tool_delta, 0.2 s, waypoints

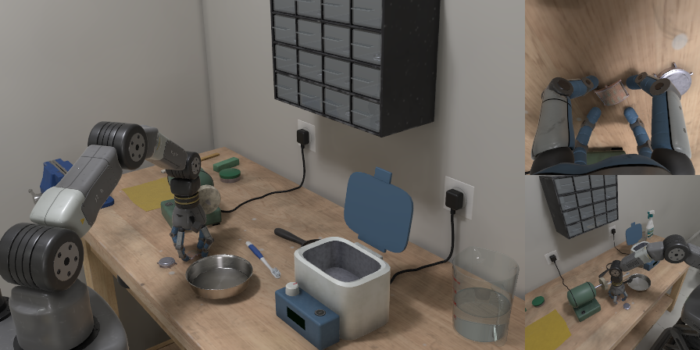R -212 782 1409, 1 100 0, -89 0 45, 50, tips 0 -32 123, 31 0 123, 0 31 123, -32 0 123. Camera 795, -2 39 92, 100 5 0

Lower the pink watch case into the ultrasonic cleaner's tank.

R501500500500500500501t500500500i500500500m500500500r500500500
